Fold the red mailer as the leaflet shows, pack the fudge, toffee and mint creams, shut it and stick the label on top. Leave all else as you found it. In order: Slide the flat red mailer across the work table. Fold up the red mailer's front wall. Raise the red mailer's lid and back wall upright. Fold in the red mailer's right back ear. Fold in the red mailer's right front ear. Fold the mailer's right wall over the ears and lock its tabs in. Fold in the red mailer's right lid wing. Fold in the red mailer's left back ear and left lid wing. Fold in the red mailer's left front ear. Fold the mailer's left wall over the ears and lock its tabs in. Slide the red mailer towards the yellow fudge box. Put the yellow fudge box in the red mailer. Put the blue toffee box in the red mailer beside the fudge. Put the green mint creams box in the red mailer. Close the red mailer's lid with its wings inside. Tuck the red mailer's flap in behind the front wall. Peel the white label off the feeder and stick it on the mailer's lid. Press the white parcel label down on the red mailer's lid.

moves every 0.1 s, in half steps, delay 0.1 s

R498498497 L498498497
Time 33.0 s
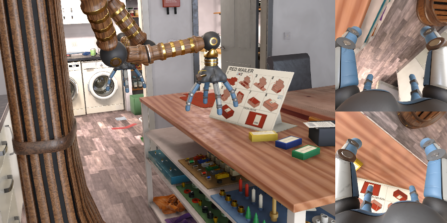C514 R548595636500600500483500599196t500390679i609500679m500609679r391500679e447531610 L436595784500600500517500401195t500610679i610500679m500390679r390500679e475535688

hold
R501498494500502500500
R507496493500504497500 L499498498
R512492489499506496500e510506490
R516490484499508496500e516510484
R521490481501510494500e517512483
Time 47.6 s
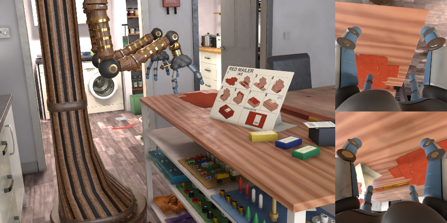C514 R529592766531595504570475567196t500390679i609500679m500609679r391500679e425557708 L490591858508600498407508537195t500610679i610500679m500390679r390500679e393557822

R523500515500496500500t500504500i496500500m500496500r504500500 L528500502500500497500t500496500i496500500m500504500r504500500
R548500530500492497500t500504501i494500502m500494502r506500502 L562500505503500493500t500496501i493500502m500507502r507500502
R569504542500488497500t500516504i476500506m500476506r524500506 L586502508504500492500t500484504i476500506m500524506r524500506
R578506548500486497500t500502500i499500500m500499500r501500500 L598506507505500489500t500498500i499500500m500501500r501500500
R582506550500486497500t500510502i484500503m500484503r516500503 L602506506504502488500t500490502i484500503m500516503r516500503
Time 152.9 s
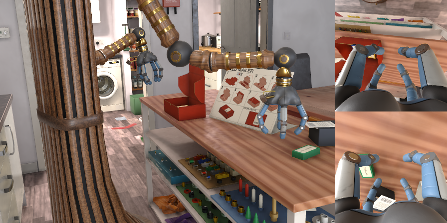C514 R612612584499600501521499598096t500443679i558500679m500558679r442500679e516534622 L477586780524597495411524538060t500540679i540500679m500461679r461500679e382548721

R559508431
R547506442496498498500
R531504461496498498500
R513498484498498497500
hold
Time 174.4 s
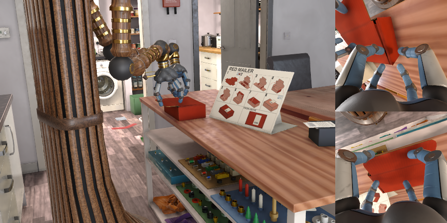C514 R501605727513599508567485573125t500428679i572501679m500572679r428500679e452548626 L517606777512588454428539557060t500540679i539500679m500460679r461500679e426539747

R495510496505498489500 L587506509502488499500
R496508498506500488500 L588508499502492499500
R495508496507500485500i501499500 L579512491502494499500
R495508496508498480500 L562518476
R492510496508498477500i501500500e466492473 L547522462
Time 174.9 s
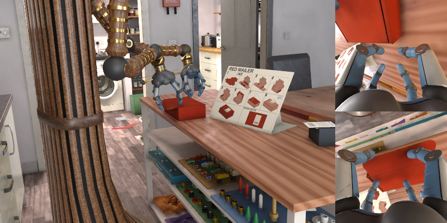C514 R501607727523596513564475572125t500428679i572499679m500572679r428500679e446547620 L540609779518588455422541548060t500540679i539500679m500460679r461500679e442529753

R494510495510500476500 L538530446
R495510496512500475500i501500500 L534534437
R498516497513500469500 L525532438
R498524497512500465500 L515522445500502500500
R499522498512498462500 L503516452500502503500
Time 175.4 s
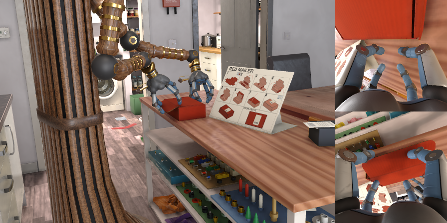C514 R500610726546586524554452569125t500428679i572500678m500572679r428500679e437544611 L551618764518588456422540549060t500540679i539500679m500460679r461500679e449525750

R500514500513496464500 L496510456501502504500e507502478
R501500502510494473500 L493506473e506502484
R504486502506494484500i501499501 L498500490e505498497
R510476503503496490500 Li502500500e504498502
R515466507500496493500 Li503501500
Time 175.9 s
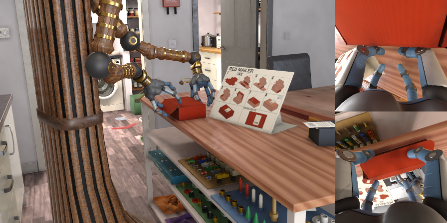C514 R501611727561571534539435566127t500426679i573499678m500572679r428500679e433541604 L551620756515588456422538550060t500540679i537499679m500460679r461500679e450526746

R517462507499496496500t500505499i494501500m500494499r506500499 Li505502501
R519462506t500514499i483501499m500483498r517500498 Li507503502
R519464506500498497500t500525497i470501495m500471495r529500495 Li509503502
R523464508502498499500t500525496i469500494m500474494r526500494 Li511504503
R529468509500502500500t500512498i488498498m500493499r507500499 Li512504503
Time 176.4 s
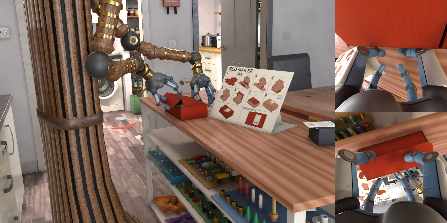C514 R504601728561571536536435567097t500433678i555502676m500550676r448502676e433541603 L552619757515588456422538549060t500540679i533498677m500460679r461500679e451525746

R532474511497506502500t500514499i496499501m500499501r505497500 Li514505503
R538484512493510507500t500510500i504499503m500506503r500496502 Li515505503
R541498513488514514500t500508499i507500503m500507502r497495502 Li516506504
R534510513482512520500t500493501i518501504m500519503r483496503 Li516506504
R524518510478508525500t500495501i513503503m500513502r488499502 L492500496500502500500i514506503
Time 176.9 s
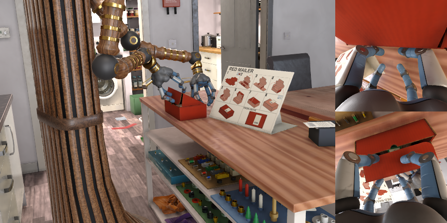C514 R512597730556578528546443568089t500443678i552497676m500551677r449500677e438544610 L552619757515588456422538549060t500540679i539498679m500460679r461500679e451525746

R516522508478502528500t500492501i517505502m500513501r487500501 Li510506502
R507524507477498531500t500491500i517506500m500512500r488500500
R502520503480496531500i514506500 Li505504500
R500516503483494534500i509505500 L497496500i502503500
R500512503485492535500i503504500 L507482510504500499500i501502500
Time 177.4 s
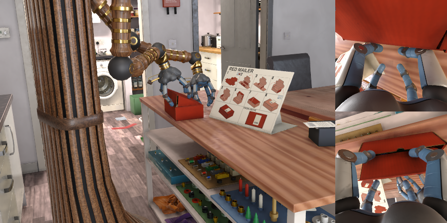C514 R513604732532594512556471578123t500428679i579500679m500571679r429500679e451547625 L551620756515588455422538549060t500540679i547502680m500460679r461500679e450526746

R497512502487492536500i499503500 L515466521508500501500i499501500
R496518501488492538500i496500500 L510456527510500500500i495497499
R498520501491492536500i493498500 L496454530510498500500i493496499
R498512501494496523500i493497500 L485456530508496501500i494497499
R496502501r502501501 L482460530507496503500
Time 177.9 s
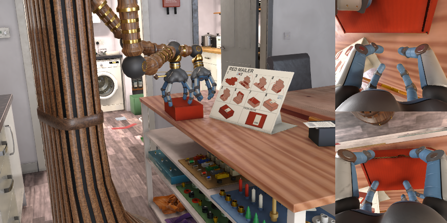C514 R512608732504600503555496583125t500428679i577502679m500572678r426499678e464548636 L553611762515591462421534551060t500540679i543501680m500460679r461500679e449526746

Rr503501501 L485476518
hold
Rr504500500 L497500500500500500500
Rr504500500
R497498500t500503500i497500500m500497500 L502498503t500503500i502500500m500497500r497500500
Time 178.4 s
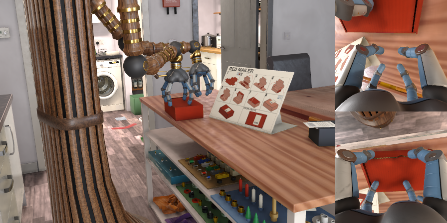C514 R512608732500600502555499583125t500428679i573500679m500572678r426500679e466547637 L551606767515593465420532551060t500540679i540500679m500460679r461500679e447528746

R493480497503504498500t500508500i492500500m500491500r508500500 L512496521504496502500t500508500i508500500m500492500r491500500
R491460494507508493500t500512500i488500500m500488500r512500500 L524494537509492506500t500513500i513500500m500487500r486500500
R492460489506506491500t500504500i494500500m500494500r506500500 L528492539512492506500t500516500i516500500m500484500r483500500
R496470481501502492500t500515497i478500496m500479496r522500496 L524492530511494505500t500517500i518500500m500482500r483500500
R501476460500498493500t500503500i497500500m500497500r503500500 L512492511507496503500t500517500i518500500m500482500r482500500
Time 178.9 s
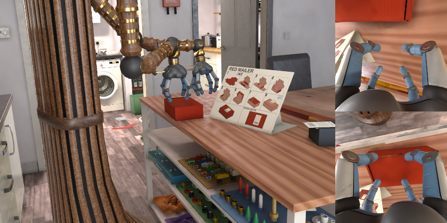C514 R510602730505600505558493581104t500438679i562500679m500562678r437500679e462548635 L556606775513595471416526548092t500557679i555500679m500445679r444500679e453522750

R508480438500494493500t500510499i488500498m500488498r513500498 L501492492t500517500i518500500m500482500r482500500
R513484418497492492500t500495502i507500502m500507502r494500502 L492490471t500517500i518500500m500482500r482500500
R516486405497492492500t500496501 L487490460t500517500i518500499m500482499r482500500
R520490400498494494500 L490494473t500517500i518500499m500482499r482500500
R522494399497496495500t500498500r497500500 L496498491t500518500i518500500m500482500r482500500
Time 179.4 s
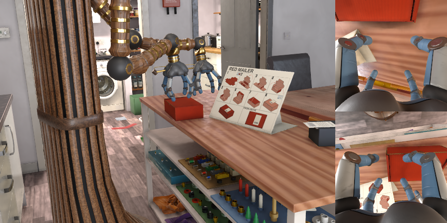C514 R514597710511599505553490584097t500441679i558500679m500558679r442500679e450547624 L556604770512596474416524548148t500585679i583500679m500417679r416500679e453524747

R526498401497498495500 Lt500516500i518500500m500482500r483500500
R530500403498500494500 Lt500516500i517500500m500482500r483500500
R536500406497502492500 Li511500499
R543498408497502492500
R551500413498502494500 Lr499500500
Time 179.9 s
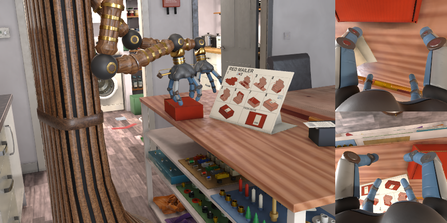C514 R522596686515599504551489585099t500440679i560500679m500559679r441500679e436544613 L556604770512596473416524548195t500609679i608500679m500391679r391500679e452524747

R556500416499504496500 Li501500500
R562500422498504494500
R566500427498504494500
R570500429499504496500
R571498430499504496500
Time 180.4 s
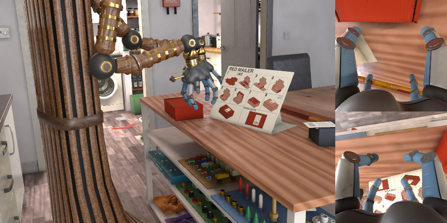C514 R541597662520598503553486584099t500440679i560500679m500559679r441500679e434543611 L556604770512596473416524548195t500610679i610500679m500390679r390500679e452524747

R572498432499506496500
R576500434499506496500
R578500438499506496500
R579500439499506496500
R579498442499506496500
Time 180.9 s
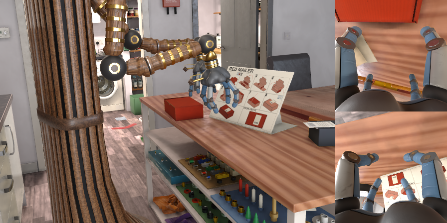C514 R562597643523597502556485581099t500440679i560500679m500559679r441500679e444546617 L556604769512596473416524548195t500610679i610500679m500390679r390500679e452524747

R580498444499506496500
R581500445499508496500
R581500445499508496500
R582498447499508496500
R584498448499508496500
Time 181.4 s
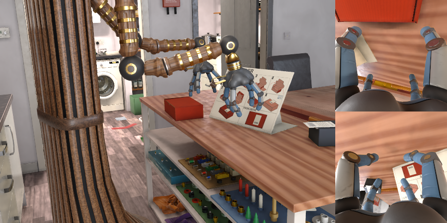C514 R586598627526597502561482577099t500440679i560500679m500559679r441500679e462548624 L556604769512596473416524548195t500610679i610500679m500390679r390500679e452524747

R585500450499508496500
R585500450499508496500
R583498451500508497500
R581498452500510497500
R572498459499508496500
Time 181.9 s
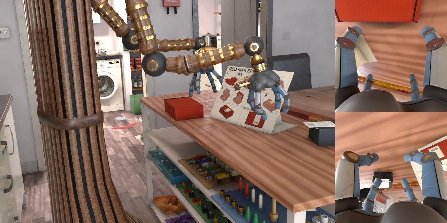C514 R610598613527596501566480572099t500440679i560500679m500559679r441500679e486545631 L556604769512596473416524548195t500610679i610500679m500390679r390500679e452524747

R561498465498506497500
R556498468499508498500
R552496473500506497500
R532496483
R509496496499502498500
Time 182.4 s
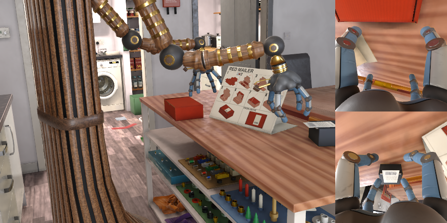C514 R627599604529596500570479568099t500440679i560500679m500559679r441500679e505539632 L556604769512596473416524548195t500610679i610500679m500390679r390500679e452524747

hold
hold
R496498501
hold
R496498501 L497498500
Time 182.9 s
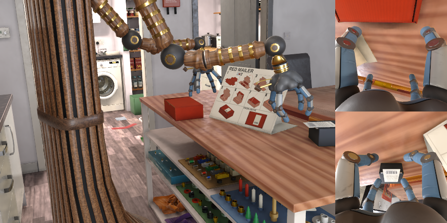C514 R627599604529596499570479568099t500440679i560500679m500559679r441500679e506539632 L556604770512596473416524548195t500610679i610500679m500390679r390500679e452524747

L496496501
hold
R496498501
hold
hold
R496508501501498484500t500506500i494500500m500494500r506500500
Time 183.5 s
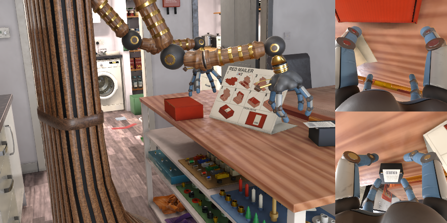C514 R627599604529596499570479568099t500440679i560500679m500559679r441500679e506539632 L556604770512596473416524548195t500610679i610500679m500390679r390500679e452525747

R496518501504498470500t500512500i488500500m500489500r511500500
R494522499505498465500t500512500i488500500m500488500r512500500
R500520500505498465500t500513500i487500500m500488500r512500500
R503522500503498463500t500513500i487500500m500488500r512500500
R506524501503498463500t500513500i487500500m500488500r512500500
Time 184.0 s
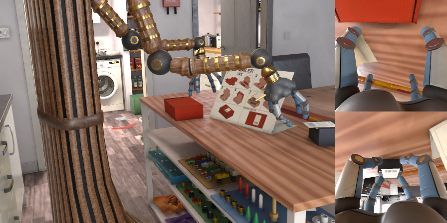C514 R628604604553585503561460568068t500457679i545500679m500545679r455500679e492544630 L556603770512596473416524548195t500610679i610500679m500390679r390500679e452525747

R507526503503500463500t500513500i487500500m500488500r513500500
R510524500501500463500t500512500i487500500m500487500r513500500
R514524500499500464500t500506500i494500500m500489500r508500500
R518522497499500467500t500503499i494500499m500494499r506500499
R525514497499500478500t500504499i494500498m500496498r505500498
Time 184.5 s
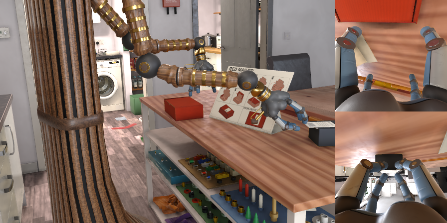C514 R633611604577564504544442568034t500474679i528500680m500527679r472500679e479546627 L556604770512596473416524548195t500610679i610500679m500390679r390500679e452524747

R528506498499500491500t500508497i489500495m500492495r510500495
R530498498t500501499i497500499m500498499r502500499
R526498499t500500501i500500502m500501502r499500502
R517496500501500504500t500501502i500500503m500501503r499500503
R504492499501500509500i497500501m500498501r502500501
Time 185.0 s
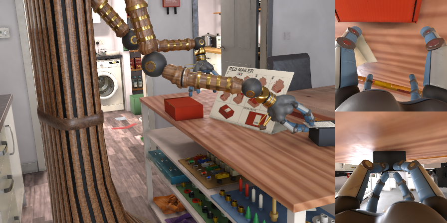C514 R641612604581559504541440569026t500478678i522500679m500524678r476500678e485545628 L556604770512596473416524548195t500610679i610500679m500390679r390500679e452524747

R497492500500500510500t500505500i494500500m500496500r499500500
R497492500500500510500t500505500i494500500m500495500
R500492500501502512500t500505500i494500500m500495500
R500494500501502512500t500505500i494500499m500495500
R498494501501500512500t500501500i498500499m500499500
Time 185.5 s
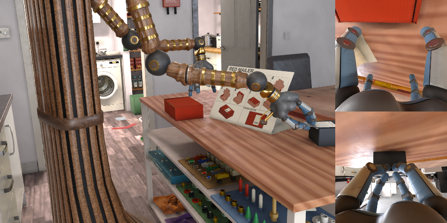C514 R641611604575566504546443568016t500484679i516500680m500519679r476500679e490544629 L556604770512596473416524548195t500610679i610500679m500390679r390500679e452524747

R500494500501500512500t500512492i482500488m500482489r517500491
R500496500500500510500t500523484i467500475m500466476r533500479
R497496500500500510500t500528478i459500465m501457465r540500470
Rt500524481i462499467m504462469r534498474
R490508500499500506500i463498468r532497475
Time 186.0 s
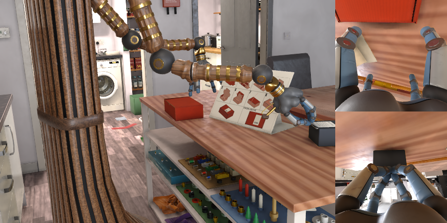C514 R643609604569572504551447568000t500493674i509502675m496512676r486503673e494543630 L556604770512596473416524548195t500610679i610500679m500390679r390500679e452524747

Rt500522483
hold
R487510499
R487502499
R487490499 L497498500
R487480499501500504500m503464470
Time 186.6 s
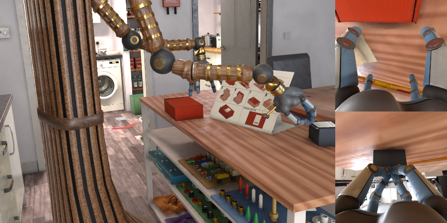C514 R643608604569573504551448568000t500493674i509503675m497512676r487502673e495543630 L556604770512596473416524548195t500610679i610500679m500390679r390500679e452524747

R496472501i464497469r530498476
R506464501t500520485i466497472m503468473r527499479
R510460500t500515490i472497480m503475481r520499486
R510458500t500514491i474497482m503476483r518499488
R510454500i474497481r519499487
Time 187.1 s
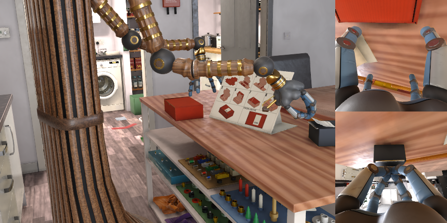C514 R643601603567574504552448568000t500493674i509503675m497511675r488501673e495543630 L556604769512596473416524548195t500610679i610500679m500390679r390500679e452524747

R504446499
R497440500
R491448501
R487464502t500517488i470497477m503472479r523499484
R474480508t500520485i466497473m503469475r526499480
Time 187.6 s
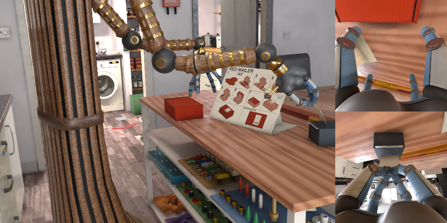C514 R644588603567574504552449568000t500492675i509503676m497511675r488501673e496542631 L556604770512596473416524548195t500610679i610500679m500390679r390500679e452525747

R455492517500498500500t500516489i472497480m503475481r520499486
R432498528i472497479m503474481r521499485
R413498537500496500500t500519486i468497475m503471477r524499482
R402498545t500521484i465498471m503467473r528499478
R401498550502496499500t500523482i463498468m503466470r530499476
